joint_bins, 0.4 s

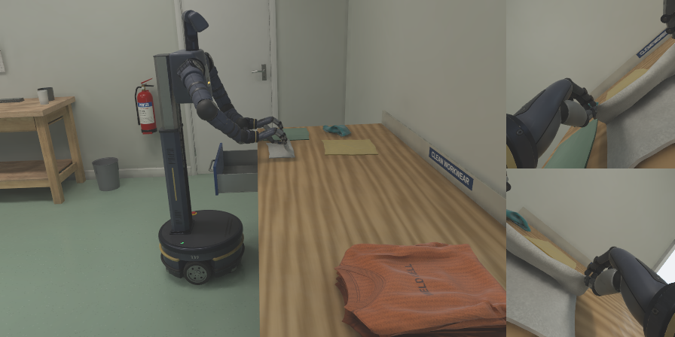R joints 41 61 -95 108 -62 -61 125, 526 -257 879, 76 5 -64, 64 11 76, 0, tips 17 44 122, 21 58 125, 3 56 125, -13 51 122, -28 54 109. L joints 20 13 -72 95 -64 -69 83, 512 -30 878, 77 3 -64, -64 10 -76, 0, tips 17 -45 122, 20 -60 126, 4 -56 124, -13 -53 121, -28 -55 109. Torso joints 750. Base. Camera 479 -2319 1490, -5 94 -34, 100 4 -4

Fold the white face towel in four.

110 124 124 119 99 106 145 0 128 128 128 128 128 128 128 128 128 128 128 128 128 128 128 117 129 117 118 98 121 149 0 128 128 128 128 128 128 128 128 128 128 128 128 128 128 128 128 128 128 128
